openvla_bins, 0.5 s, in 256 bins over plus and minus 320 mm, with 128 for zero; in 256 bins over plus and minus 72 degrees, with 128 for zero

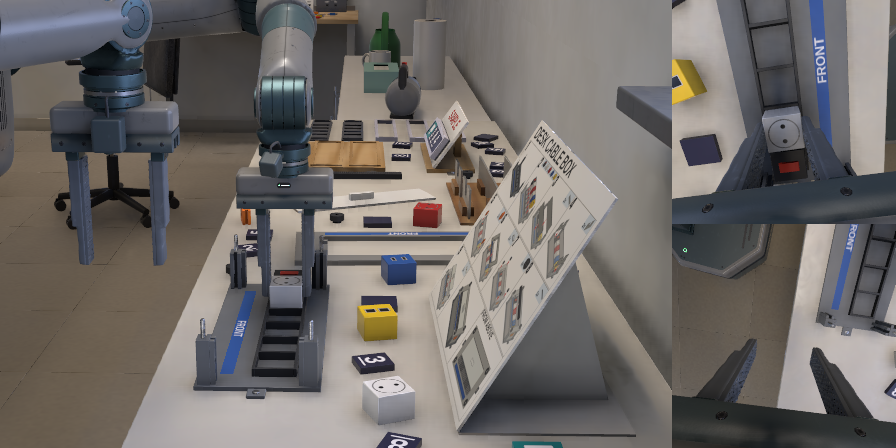R -237 31 1160, 0 96 29, 100 1 -2, 70. L -69 87 1458, 0 96 29, -100 0 2, 44. Base. Camera 533, 0 -96 -28

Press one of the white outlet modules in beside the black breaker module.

128 128 128 128 128 128 139 128 129 128 128 128 128 68 128 128 128
